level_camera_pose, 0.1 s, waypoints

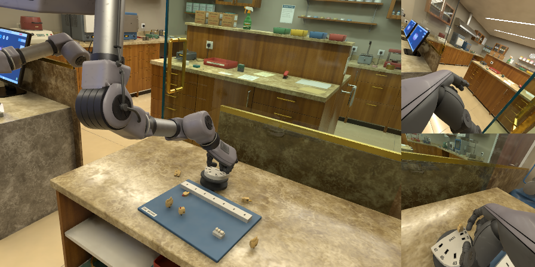R 111 496 892, -8 93 36, 100 7 3, 12, tips 15 28 108, 23 65 110, 5 44 74, -11 40 66, -27 38 59. L -346 270 1293, 74 47 47, 52 3 -85, 96, tips 15 12 123, 26 -105 124, 5 -106 125, -16 -106 122, -40 -102 103. Base. Camera 580, 3 39 92, 100 -9 0
R528624473492593536600507503012t500500500i500500500m500500500r500500500l500500500 L413567573574547547552503415096t500500500i500500500m500500500r500500500l500500500 B500500500

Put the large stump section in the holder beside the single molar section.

R525625472487594532595502532012r500500499l500499500 L413567573574548547552503415096
